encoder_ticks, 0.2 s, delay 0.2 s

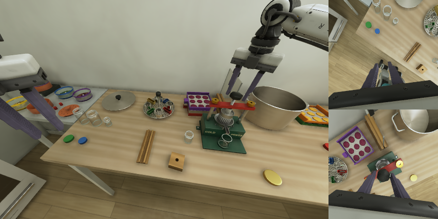R joints 111 42 -96 71 -78 102 -105, 543 -305 244, 0 0 -100, -71 -70 0, 54. L joints 125 68 -92 119 -63 110 -90, 333 301 277, 0 0 -100, 57 -82 0, 36. Torso joints 404. Base. Head 0 41. Camera 154 0 501, 75 0 -66, 0 -100 0
3309,2525,954,2858,1163,3211,854,54,3472,2824,1003,3403,1335,3297,1028,36,404,0,0,2048,2048,2519

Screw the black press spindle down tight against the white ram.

3301,2526,969,2857,1156,3217,678,54,3472,2824,1003,3403,1335,3297,1028,36,404,0,0,2048,2048,2519
